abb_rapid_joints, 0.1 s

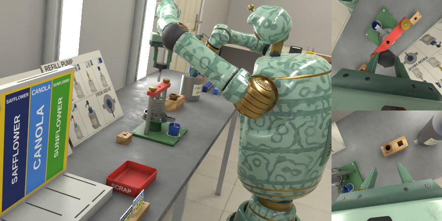R joints 123 65 -94 124 -130 103 29, 515 -288 213, 42 -2 -91, -5 -100 0, 56. L joints 128 5 -94 67 -108 121 148, 549 3 275, -1 0 -100, 79 61 -1, 43. Torso joints 212. Base. Camera -173 1468 639, 40 -86 -32, -88 -46 15
T_ROB_R: MoveAbsJ [123.4,65.2,-93.6,123.6,-129.6,102.8,29.3], vmax, fine, tool0;
T_ROB_R: g_MoveTo 55.9;
T_ROB_L: MoveAbsJ [128.0,5.3,-94.1,66.8,-108.5,121.2,148.2], vmax, fine, tool0;
T_ROB_L: g_MoveTo 42.6;
Set_torso [211.9];
Set_base [0.0,0.0,0.0];

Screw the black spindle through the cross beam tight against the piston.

T_ROB_R: MoveAbsJ [123.9,65.2,-93.4,123.7,-129.5,103.3,29.1], vmax, fine, tool0;
T_ROB_L: MoveAbsJ [129.0,7.8,-94.4,71.2,-107.0,120.2,150.4], vmax, fine, tool0;
T_ROB_L: g_MoveTo 33.2;
Set_torso [209.4];
Set_base [0.0,-0.2,0.0];
